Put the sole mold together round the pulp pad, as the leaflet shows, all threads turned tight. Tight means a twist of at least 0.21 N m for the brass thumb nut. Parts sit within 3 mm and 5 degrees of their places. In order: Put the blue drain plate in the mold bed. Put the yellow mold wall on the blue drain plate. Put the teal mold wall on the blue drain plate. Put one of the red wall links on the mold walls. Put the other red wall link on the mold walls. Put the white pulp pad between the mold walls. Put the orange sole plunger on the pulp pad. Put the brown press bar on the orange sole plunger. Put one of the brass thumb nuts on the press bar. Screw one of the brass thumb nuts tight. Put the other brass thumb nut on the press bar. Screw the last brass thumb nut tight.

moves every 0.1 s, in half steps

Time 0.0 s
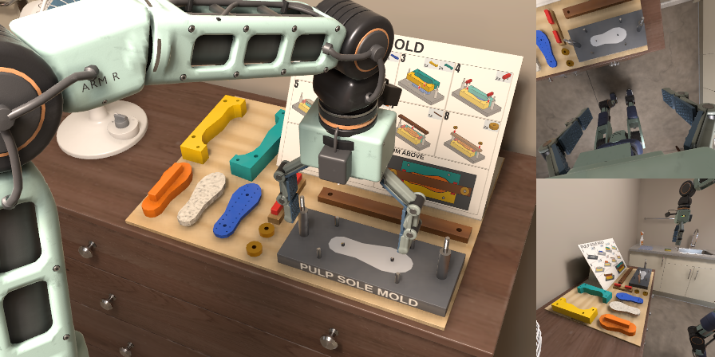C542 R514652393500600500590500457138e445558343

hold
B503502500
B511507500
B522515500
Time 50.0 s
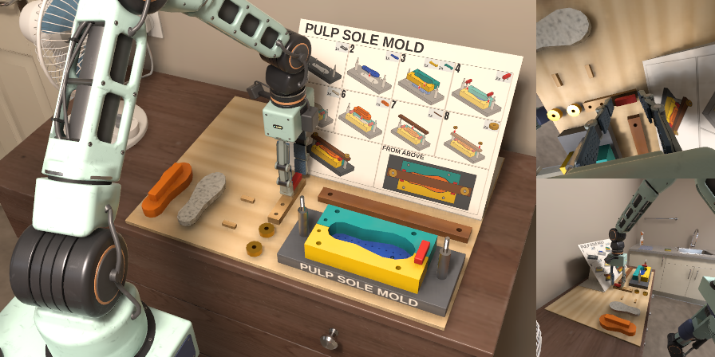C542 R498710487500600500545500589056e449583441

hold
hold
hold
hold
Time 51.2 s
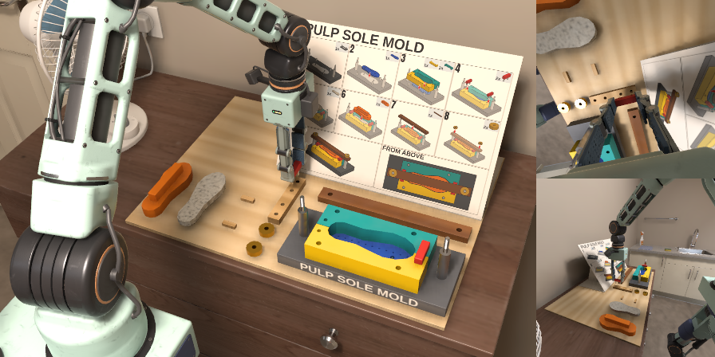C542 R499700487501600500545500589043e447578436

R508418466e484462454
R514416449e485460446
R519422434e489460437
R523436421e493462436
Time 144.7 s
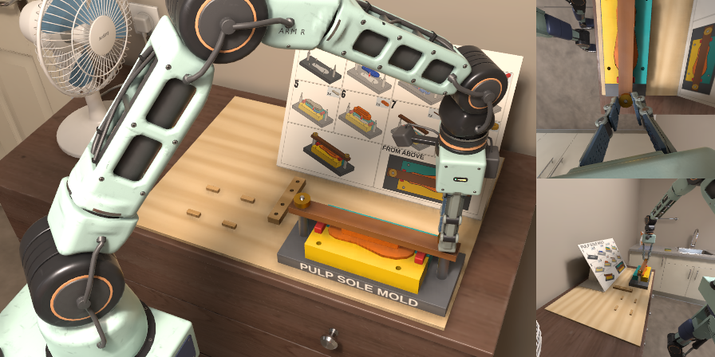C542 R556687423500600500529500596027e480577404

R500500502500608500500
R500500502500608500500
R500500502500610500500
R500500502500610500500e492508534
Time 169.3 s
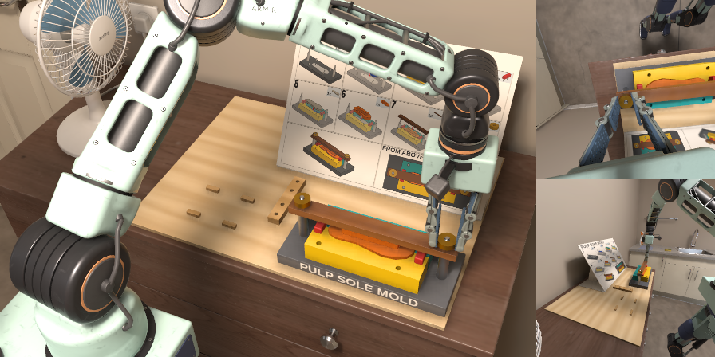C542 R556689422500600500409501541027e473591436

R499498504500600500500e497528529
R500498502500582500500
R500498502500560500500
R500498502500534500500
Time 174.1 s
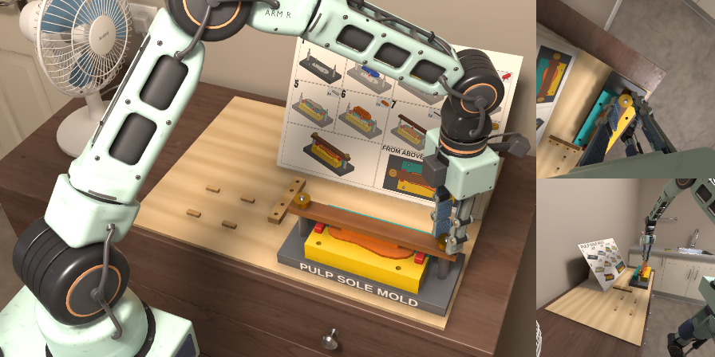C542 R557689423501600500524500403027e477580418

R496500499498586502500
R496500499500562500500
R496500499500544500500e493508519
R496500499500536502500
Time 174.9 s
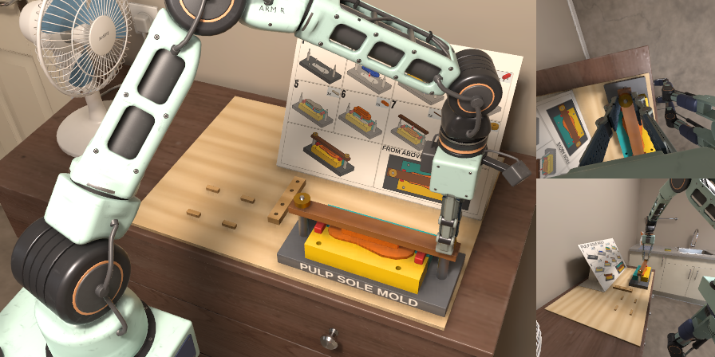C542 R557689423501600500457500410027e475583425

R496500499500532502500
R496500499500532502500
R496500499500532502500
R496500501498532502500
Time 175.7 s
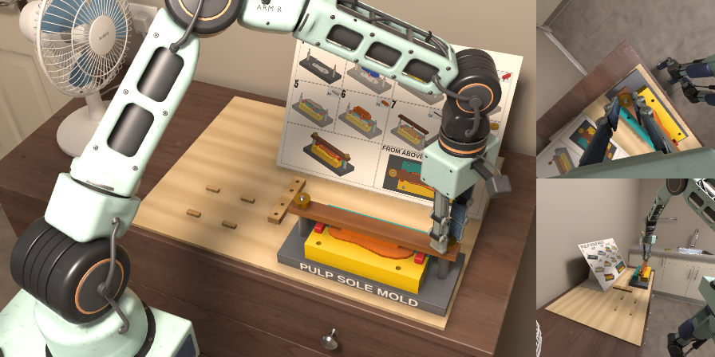C542 R556689423500600500420500440028e474585428

R500500500500494500500
hold
hold
hold
hold
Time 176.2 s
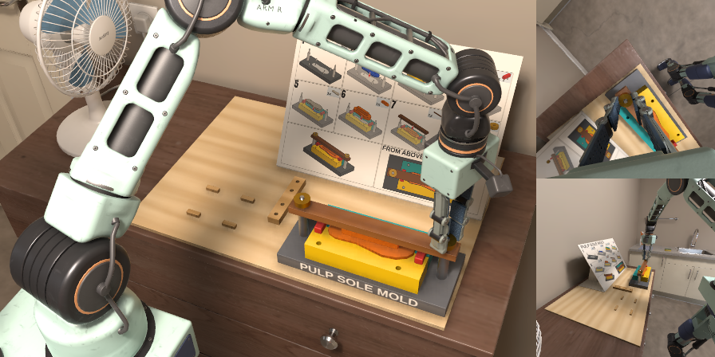C542 R556689423501600500423500436027e474585428

R500500498500506500500
R500500498500512500500
R500500500500516500500
R500500500500516500500
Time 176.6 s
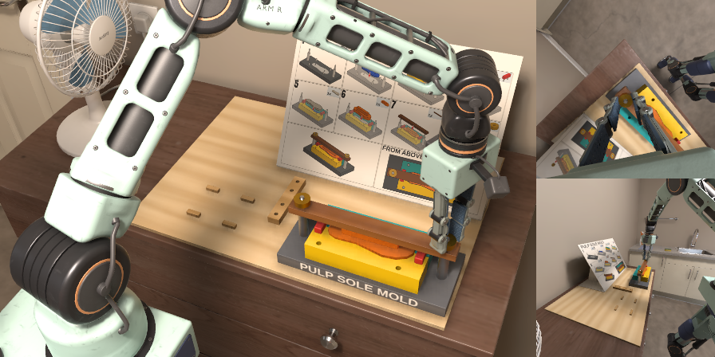C542 R557689423501600500419501441028e474585428

R500500500500514500500
R500500500500512500500
R500500500500510500500
hold
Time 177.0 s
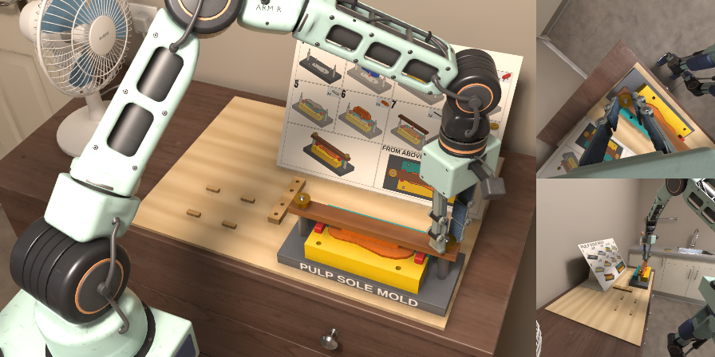C542 R556689423501600500416501446028e474586429

hold
R500500500500502500532
hold
hold
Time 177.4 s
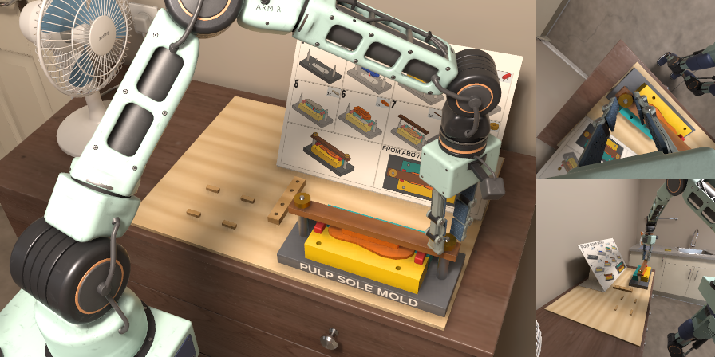C542 R556689423501600500415501447040e474586429

hold
hold
hold
R500498500
R500490500
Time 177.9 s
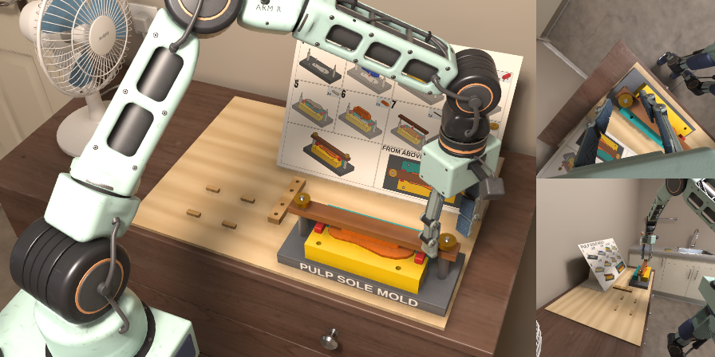C542 R556689423501600500415500447060e474586429

R500478500
R500460500
R498442498
R487424496
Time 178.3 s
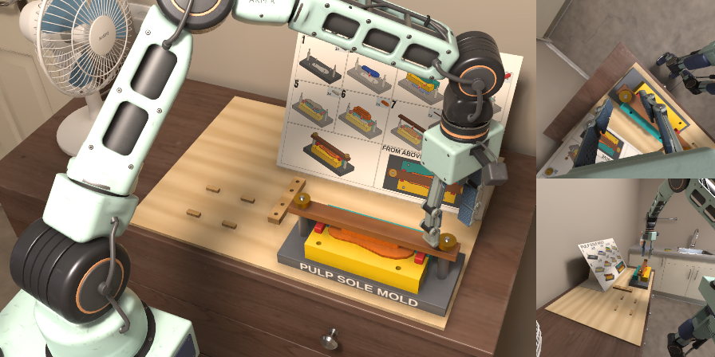C542 R556680423501600500415501447060e472583427

R474416492
R461424488
R455438485
R455454485e452468482
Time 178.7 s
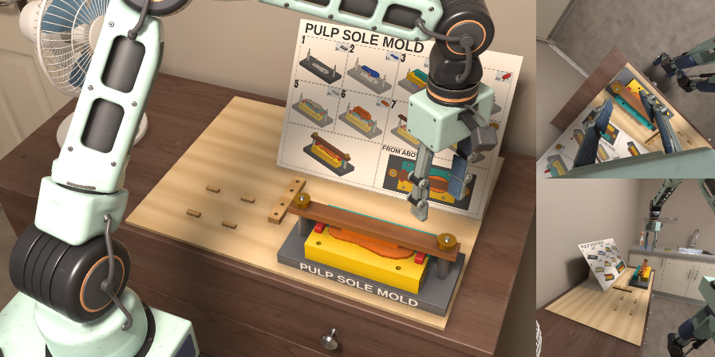C542 R549664420501600500415501447060e462574422

R461466486
R472480491
R483488493
R492496499
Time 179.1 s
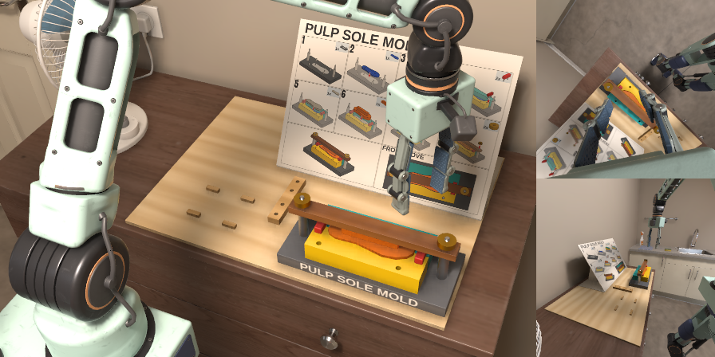C542 R542659418501600500415501447060e456569419

hold
hold
hold
hold
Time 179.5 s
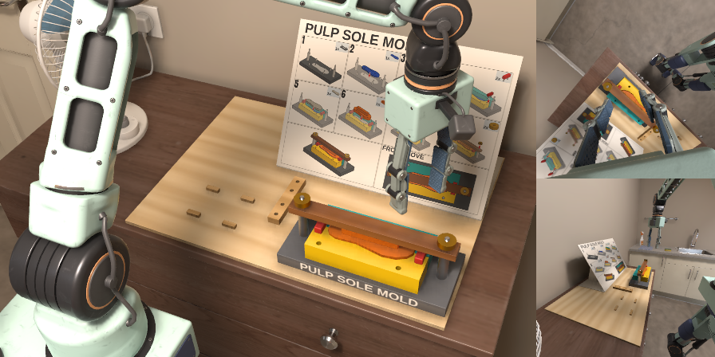C542 R542659418501600500415501447060e455569419

hold
hold
hold
hold
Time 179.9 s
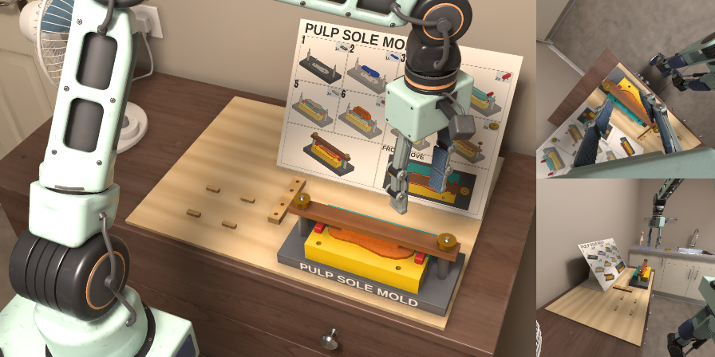C542 R542659418501600500415501447060e455569419

hold
hold
hold
hold
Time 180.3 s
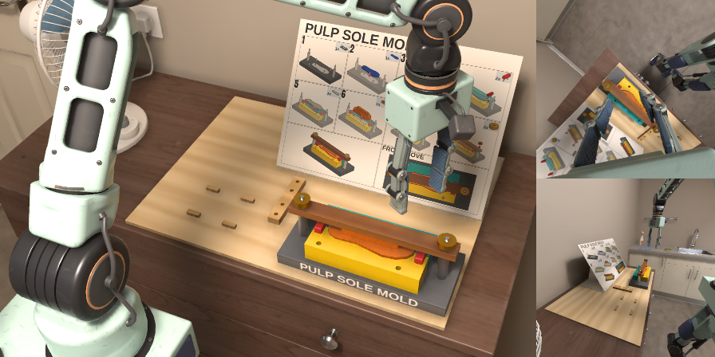C542 R542659418501600500415501447060e455569419

done
